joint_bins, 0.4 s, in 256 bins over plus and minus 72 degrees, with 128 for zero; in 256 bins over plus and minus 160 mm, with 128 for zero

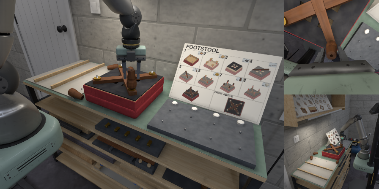R joints 13 16 -11 119 4 45 -60, 427 -165 183, 0 0 -100, 54 -84 0, 43. Torso joints 512. Base. Camera -92 -505 457, 75 42 -51, 49 -87 2

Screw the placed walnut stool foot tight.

141 128 143 128 122 128 51 99 128 128 128 128
